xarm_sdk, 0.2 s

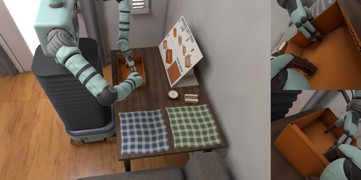R 366 -159 18, 1 0 -100, 3 100 0, 4, tips 13 33 102, 17 48 104, 4 49 103. L 372 -15 13, 1 -1 -100, -47 88 -1, 75, tips 13 5 105, 18 -83 105, 3 -83 104. Base. Camera 290 -987 1063, 7 60 -79, 99 -13 -1
right.set_servo_cartesian([365.9, -159.2, 17.6, -179.8, 0.3, 178.3])
right.set_gripper_position(39)
right.move_thumb(12.9, 32.5, 102.5)
right.move_index(16.8, 48.4, 104.1)
right.move_middle(4.2, 49.2, 103.1)
left.set_servo_cartesian([372.1, -14.6, 13.4, -179.4, 0.3, -151.8])
left.set_gripper_position(790)
left.move_thumb(12.6, 4.5, 104.9)
left.move_index(17.8, -83.2, 105.3)
left.move_middle(3.4, -82.8, 104.1)
base.move(0.0, 0.0, 0.0)

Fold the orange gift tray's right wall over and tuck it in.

right.set_servo_cartesian([366.8, -158.9, 11.7, -179.7, 0.2, 178.3])
right.set_gripper_position(0)
right.move_thumb(13.9, 37.5, 101.5)
right.move_index(16.8, 45.4, 103.1)
right.move_middle(4.2, 48.2, 103.1)
left.set_servo_cartesian([371.5, -13.7, 8.8, -179.7, 0.0, -151.8])
left.set_gripper_position(783)
left.move_thumb(12.8, 3.3, 105.0)
left.move_index(17.7, -82.5, 105.2)
left.move_middle(3.3, -82.8, 105.7)
